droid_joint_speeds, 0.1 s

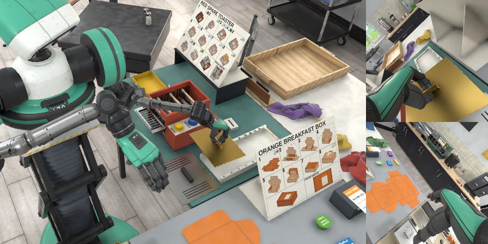R joints 98 14 -75 91 -113 86 -125, 482 87 519, 0 0 -100, 94 34 0, 96, tips 15 -12 123, 21 106 124, 4 106 125, -13 107 122, -28 104 102. L joints -22 13 41 111 -4 -76 51, 228 585 135, 0 -1 -100, -15 -99 1, 9, tips 15 -34 124, 23 -58 125, 6 -57 125, -10 -43 56, -22 -42 51. Torso joints 404. Base. Camera 1061 -251 1320, -58 45 -68, 58 81 4

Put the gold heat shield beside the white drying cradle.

[-0.01, 0.01, -0.01, 0.01, -0.01, -0.01, 0.01, 0.00, 0.000, 0.000, 0.000, 0.000, 0.000, 0.000, 0.000, 0.000, 0.000, 0.000, 0.000, 0.000, 0.000, 0.000, 0.000, 0.31, 0.00, -0.27, -0.68, -0.38, 0.26, 0.45, 1.00, 0.000, 0.000, 0.000, 0.000, 0.000, 0.000, 0.000, 0.000, 0.000, 0.000, 0.000, 0.000, 0.000, 0.000, 0.000, 0.006, 0.000, 0.000, 0.00]
